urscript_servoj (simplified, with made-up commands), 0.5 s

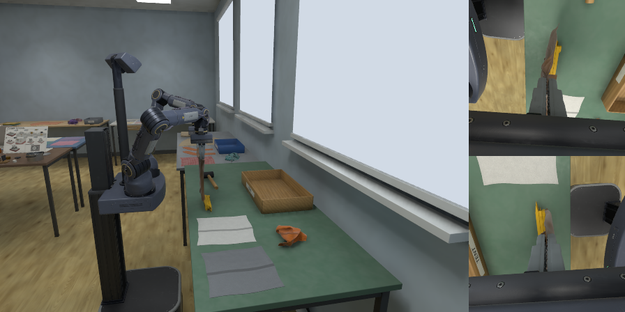R joints 41 29 81 102 -45 92 -42, 392 -177 315, 0 -5 -100, -100 -3 0, 2. L joints 2 17 37 101 -18 70 -48, 386 59 318, 1 -21 -98, 100 2 0, 2. Torso joints 595. Base. Camera 312 -1622 688, 17 95 -25, 99 -17 0
right: servoj([0.7080, 0.5105, 1.4189, 1.7779, -0.7904, 1.6119, -0.7362])
right: rq_move(251)
left: servoj([0.0406, 0.2967, 0.6470, 1.7647, -0.3131, 1.2263, -0.8382])
left: rq_move(250)
set_torso([0.595])
set_base([0.000, 0.000, 0.0000])

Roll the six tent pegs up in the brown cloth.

right: servoj([0.9695, 0.4686, 1.5386, 1.9105, -0.7905, 1.5273, -0.8122])
right: rq_move(255)
left: servoj([-0.0524, 0.3481, 0.6488, 1.8457, -0.3602, 1.1328, -0.6945])
left: rq_move(255)
set_base([0.000, 0.000, -0.0001])
